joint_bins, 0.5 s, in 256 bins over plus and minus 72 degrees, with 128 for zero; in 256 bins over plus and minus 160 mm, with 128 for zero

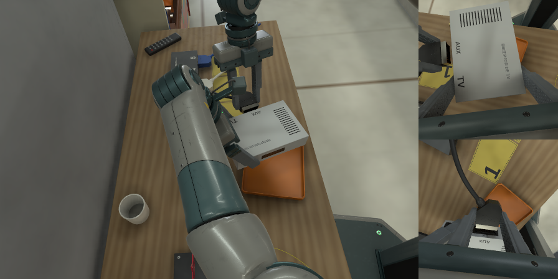R joints 115 55 -114 106 -65 79 -72, 550 -298 171, -11 20 -97, -88 -47 0, 47. L joints 94 -4 -91 63 -59 89 -86, 555 -177 161, -41 -22 -88, -46 89 0, 121. Torso joints 683. Camera 552 171 712, 13 -53 -84, -99 -12 -7

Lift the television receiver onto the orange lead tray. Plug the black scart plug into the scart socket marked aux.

130 126 127 134 122 127 136 74 128 128 128 128 128 128 128 221 128
